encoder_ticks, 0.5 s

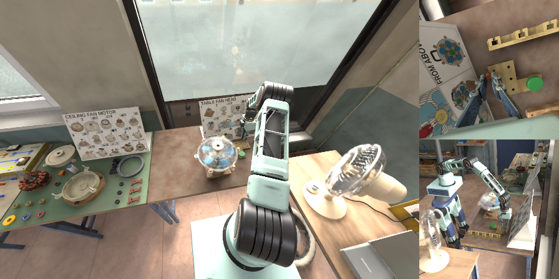R joints 26 67 6 67 -8 47 -108, 604 -237 45, -1 0 -100, -100 0 1, 14. Torso joints 455. Base. Camera -3 121 788, 65 -12 -75, -18 -98 0
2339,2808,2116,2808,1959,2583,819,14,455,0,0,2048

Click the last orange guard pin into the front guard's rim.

2341,2772,2119,2823,1959,2604,819,0,455,0,0,2048
